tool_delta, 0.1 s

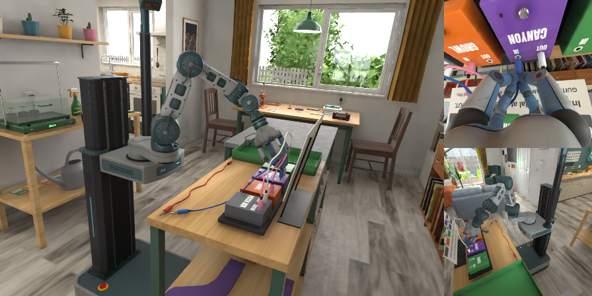R 251 383 1041, 49 79 -37, 87 -44 23, 4, tips 0 -10 158, 13 0 159, 0 13 159, -14 0 159. Base. Camera 517, 2 31 95, 100 -6 0

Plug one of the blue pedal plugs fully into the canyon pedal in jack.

R500500501500500500496t500501500i493500498m500496498r504500499 B500500500
